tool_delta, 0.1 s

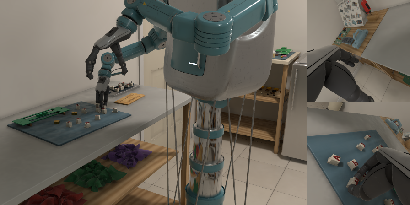R -240 524 1586, 0 100 0, -29 0 -96, 7, tips 16 31 124, 16 62 125, 7 44 73. L -140 237 1043, 0 100 0, 84 0 54, 96, tips 15 12 123, 21 -106 124, 4 -106 125. Base. Camera 1406, 0 31 95, 100 0 0

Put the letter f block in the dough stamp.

R499499474500500500493t501511497i502490497m500500497 L500500500 B500500500
